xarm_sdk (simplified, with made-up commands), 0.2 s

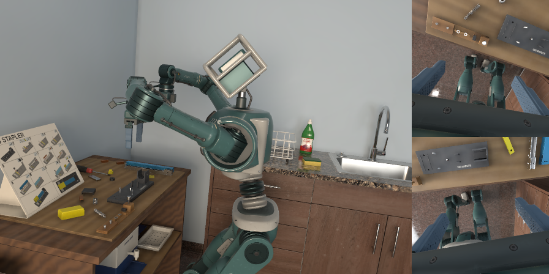R 364 -201 339, 0 0 -100, 0 -100 0, 110. L 404 100 288, 0 0 -100, 0 -100 0, 110. Base. Camera 17 1354 577, 10 -98 -19, -99 -11 9
right.set_servo_cartesian([364.1, -201.2, 339.1, 180.0, 0.0, 0.0])
right.set_gripper_position(850)
left.set_servo_cartesian([404.0, 100.0, 287.8, 180.0, -0.1, 0.1])
left.set_gripper_position(850)
base.move(0.0, 0.0, 0.0)

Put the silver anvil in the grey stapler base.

right.set_servo_cartesian([364.7, -201.1, 338.8, 180.0, 0.0, 0.0])
left.set_servo_cartesian([404.6, 100.1, 287.4, 180.0, 0.0, 0.1])
base.move(9.3, -29.5, 2.1)
